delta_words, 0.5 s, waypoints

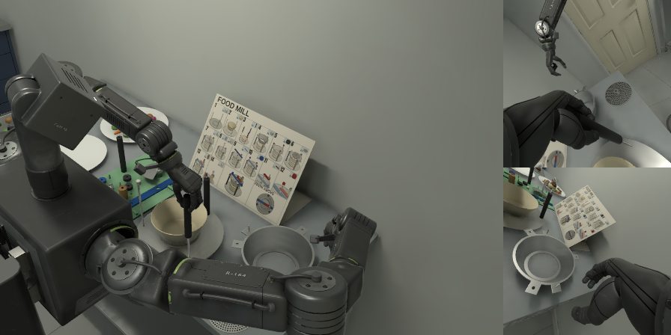R 237 853 798, 0 100 1, 2 -1 100, 40, tips 12 13 104, 20 65 105, 5 65 105, -9 34 56, -18 33 50. L -126 842 932, 1 100 0, -90 1 44, 13, tips 13 -26 105, 20 -52 105, 5 -50 106, -9 -36 47, -19 -35 43. Base. Camera 1063, 3 60 80, 100 -5 0

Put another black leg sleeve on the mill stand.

R right 0 open 1t500500500i500501500m500500500r500500500l501500499 L left 1 down 83 near 1 tipaway 0 close 13t501488496i499506498m499506497r500500500l500500500 B500500500
